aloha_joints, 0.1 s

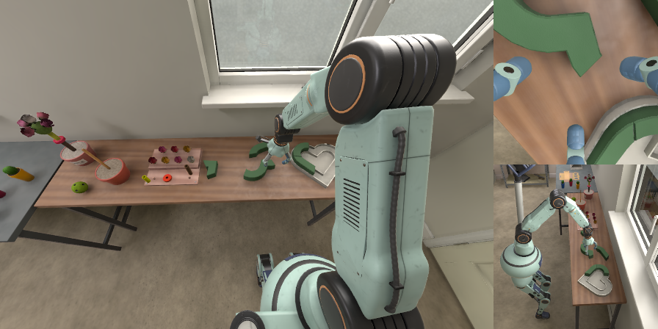R joints -7 33 109 0 25 59, 484 66 111, 11 3 -99, 61 -79 4, 84, tips 0 -50 147, 43 25 146, -43 25 147. Torso joints 286. Base. Camera 41 208 763, 53 -1 -84, -3 -100 0
[-0.122, 0.569, 1.896, 0.008, 0.437, 1.022, 0.59, 0.000, -0.050, 0.147, 0.043, 0.025, 0.146, -0.043, 0.025, 0.147, 0.286, 0.000, 0.000, 0.000]

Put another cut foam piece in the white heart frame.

[-0.215, 0.535, 1.995, -0.026, 0.353, 1.029, 0.59, 0.000, -0.050, 0.147, 0.043, 0.025, 0.147, -0.044, 0.025, 0.147, 0.286, 0.000, 0.000, 0.000]
